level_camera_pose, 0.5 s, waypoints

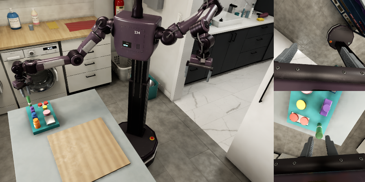R -702 931 1152, 0 100 0, -55 0 -83, 29. L 368 634 999, 0 100 0, -94 0 33, 110. Base. Camera 1085, 3 60 80, 100 -5 0
R324733538500600500445500417029 L592658500500600500406500533110 B500500500

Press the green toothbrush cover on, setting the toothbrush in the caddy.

R321724559500600499445500417060
